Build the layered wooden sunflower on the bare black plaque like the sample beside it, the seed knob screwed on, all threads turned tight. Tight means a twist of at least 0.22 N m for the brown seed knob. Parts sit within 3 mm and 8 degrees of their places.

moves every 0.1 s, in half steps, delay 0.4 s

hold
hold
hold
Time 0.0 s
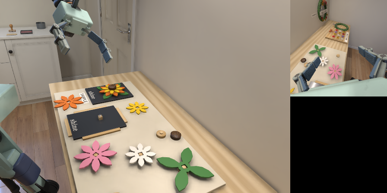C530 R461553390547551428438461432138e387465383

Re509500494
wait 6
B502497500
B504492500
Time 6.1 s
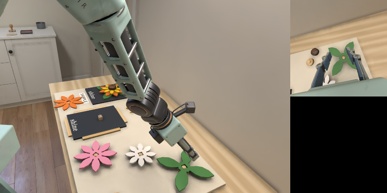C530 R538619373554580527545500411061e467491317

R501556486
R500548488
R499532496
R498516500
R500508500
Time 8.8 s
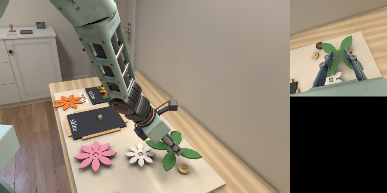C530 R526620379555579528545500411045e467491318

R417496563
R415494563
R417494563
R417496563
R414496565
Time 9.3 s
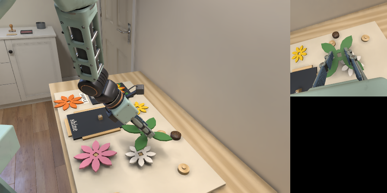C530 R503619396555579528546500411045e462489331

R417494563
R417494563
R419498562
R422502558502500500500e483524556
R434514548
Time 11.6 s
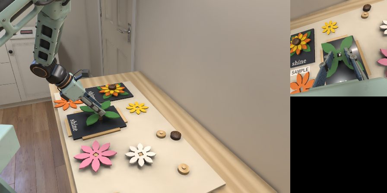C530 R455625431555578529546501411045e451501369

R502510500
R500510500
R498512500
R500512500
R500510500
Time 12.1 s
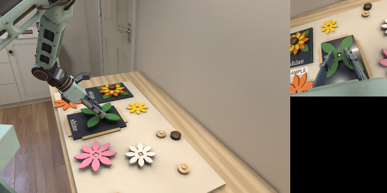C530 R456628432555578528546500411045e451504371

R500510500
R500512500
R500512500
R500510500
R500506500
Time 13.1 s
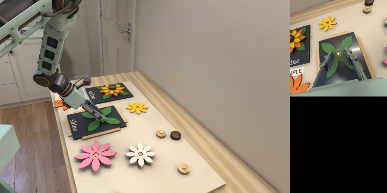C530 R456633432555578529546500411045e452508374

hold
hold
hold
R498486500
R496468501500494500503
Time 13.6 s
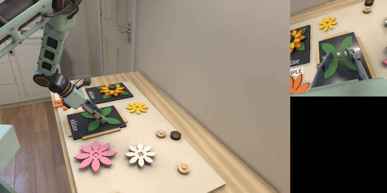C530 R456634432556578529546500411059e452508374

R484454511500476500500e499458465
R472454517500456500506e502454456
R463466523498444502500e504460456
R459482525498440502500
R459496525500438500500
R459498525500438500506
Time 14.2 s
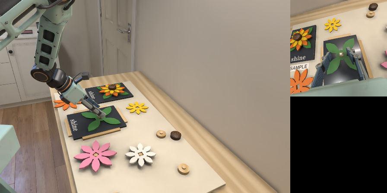C530 R453627433552578535556500417063e451503370

R457500524498438502500
R457500524498438502503
R457502524500438500500
R455504524500436500503e541524477
R448506527500436502500e541534486
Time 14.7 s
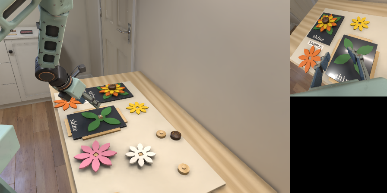C530 R442623440525579556592499461071e454496360

R443508534500440502500e526532505
R438512535500452502500e503528527
R438514535500464502500e491524539
R454514526500480500500e490520533
R468510518
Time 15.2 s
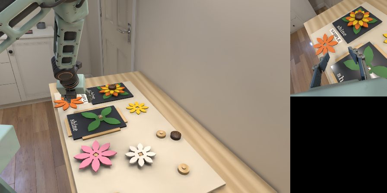C530 R429624447489580559598499519077e461500356

R484506507
R495500503
hold
hold
R501518496502498500500
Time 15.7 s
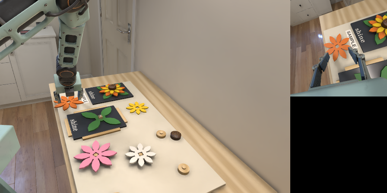C530 R416627454476580555591500541077e460505363

R500536492
R499542494
R501534496
R500520498
R500510498
hold
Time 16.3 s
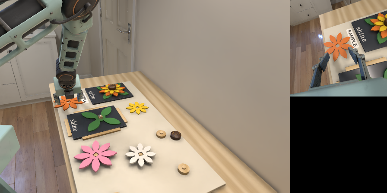C530 R416631453475579556591500541077e463510364

hold
R500500500500500502477
hold
hold
hold
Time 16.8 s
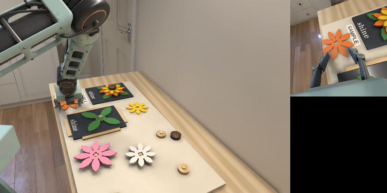C530 R416636453475579556591500541077e466516364

hold
hold
hold
hold
R500486500
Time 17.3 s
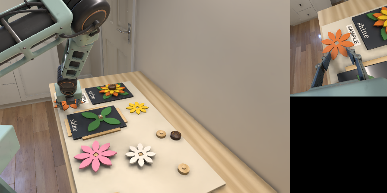C530 R416636453474579556591500541063e467516364

R502466498
R514444490500504500500
R529432477500508500500
R551444457500512500500
R566470441500514500500
R578484435500516500500
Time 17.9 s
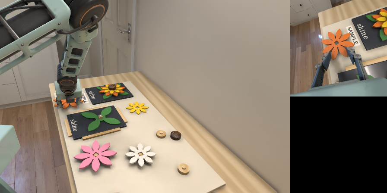C530 R417632452474579556591500541063e465512363

R580490434500518500500
R580492434500518500500
R580494432500518500500
R576496435498518500500
R573500439498518500500e517502424
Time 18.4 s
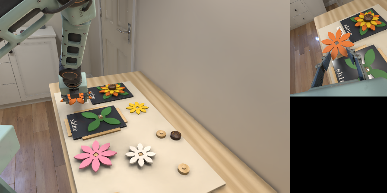C530 R431621440482579558595500530063e467500346

R559514448500514500500e525520435
R549526458500510500500e528532450
R525530478500506500500e525534476
R507528493e520530494
R500518500e510518502
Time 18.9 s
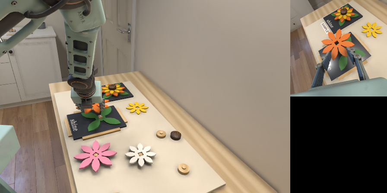C530 R452619423492580560599500514063e473499324

Re502504502
hold
hold
hold
R498502502
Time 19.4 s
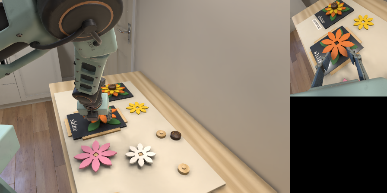C530 R458626417495579561600500508063e479507317

R497506506
R495508507
R495508505
R497510504
R500512502
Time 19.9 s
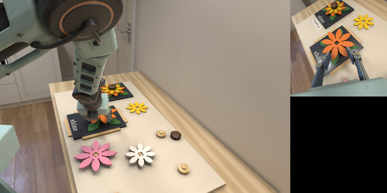C530 R458626417495579561600500508063e479506317

R500510500e512522492
R500510500
R500510500
R500512500e512522492
R500512500e512522492
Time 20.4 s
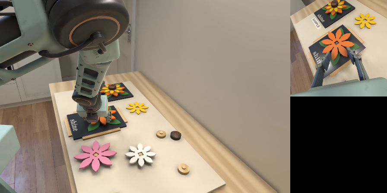C530 R457629418495579561600500509063e481510319

R500510500e509516494
Re502506498
hold
hold
hold
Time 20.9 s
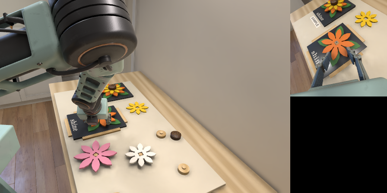C530 R457632419495579561600500509063e484516317

hold
R500500500500500500515
hold
hold
hold
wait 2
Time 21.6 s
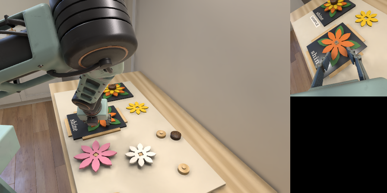C530 R457632419495579561600500509063e484516317

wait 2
R502486500
R506470503500502500497
R519458518500508500500
R536456533502514500493
R556470549502518500500
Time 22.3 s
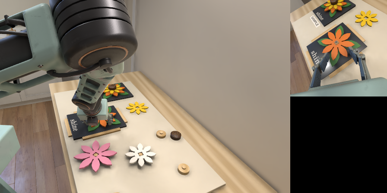C530 R457632418495579561600500509078e484516317

R568488560500524500497
R575500565500526498500
R577504566500526498497
R573506563502522500500
R570510562502516498500
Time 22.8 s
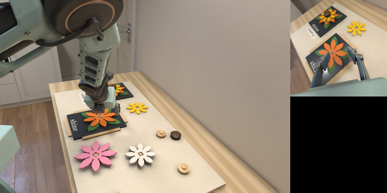C530 R467623427502579561600500497069e478506321

R563514553500512498500
R553514543
R535512531
R521508518500502498500
R511504508
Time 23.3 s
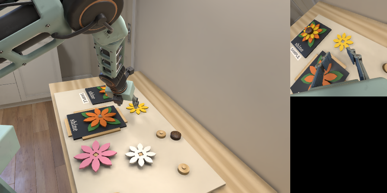C530 R486624444514578560597500477064e476509337

hold
hold
hold
R500512498
R498522498
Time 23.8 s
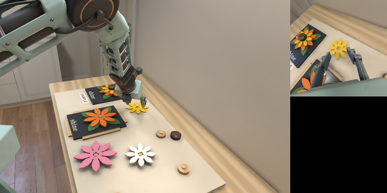C530 R493626451515578560597500475064e473510347

R500530500502500500500
R498536500
R500532498
R500518500
R500512500
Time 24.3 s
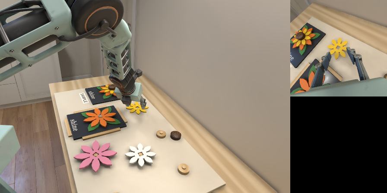C530 R493630450516578560597500475064e476513346

hold
hold
R498502500500500500475
hold
hold
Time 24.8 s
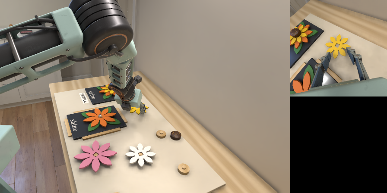C530 R493635450516578561597500475064e480521344

hold
R504502499
hold
hold
hold
R502484500
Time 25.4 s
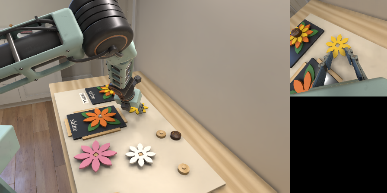C530 R493635450515578561597501475049e481522344

R498464498
R478440486
R459432470
R436448453500502502500
R418470441
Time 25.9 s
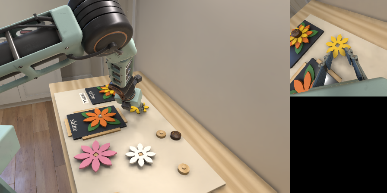C530 R493633450516578561597500475048e480520344

R410484438
R410488436502500500500
R410492436
R414496441500502502500
R423508446e514520480
